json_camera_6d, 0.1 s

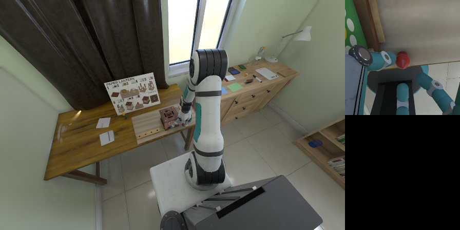R 94 57 962, 0 60 80, 78 50 -38, 40, tips 0 -28 146, 113 -37 129, 16 22 146, -16 22 146, -113 -36 129. Base. Head -22 53. Camera 1621, 0 -60 -80
{"arm": {"position": [0.094, 0.057, 0.962], "rotation": [0.631, -0.621, 0.464, 0.776, 0.505, -0.379], "gripper": 0.040, "thumb": [0.000, -0.028, 0.146], "index": [0.113, -0.037, 0.129], "middle": [0.016, 0.022, 0.146], "ring": [-0.016, 0.022, 0.146], "little": [-0.113, -0.036, 0.129]}, "base": [0.000, 0.000, 0.000], "head": [-0.381, 0.928]}

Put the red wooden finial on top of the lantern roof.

{"arm": {"position": [0.094, 0.063, 0.970], "rotation": [0.631, -0.622, 0.464, 0.776, 0.505, -0.379], "gripper": 0.038, "thumb": [0.000, -0.027, 0.146], "index": [0.113, -0.037, 0.129], "middle": [0.016, 0.022, 0.146], "ring": [-0.016, 0.022, 0.146], "little": [-0.113, -0.036, 0.129]}, "base": [0.000, 0.000, 0.000], "head": [-0.380, 0.928]}
